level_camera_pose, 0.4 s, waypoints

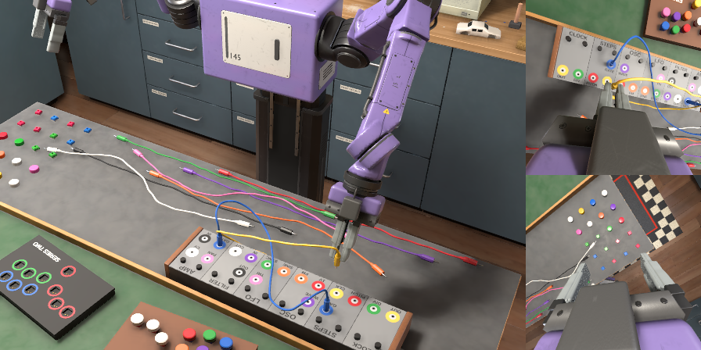R -557 712 1465, -34 90 -26, -60 0 80, 94. L 143 832 824, -25 89 -38, -90 -7 43, 10. Base. Camera 972, 0 62 79, 100 0 0
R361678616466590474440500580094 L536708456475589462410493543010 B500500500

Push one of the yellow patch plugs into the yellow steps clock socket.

L537720454472582450413500550000
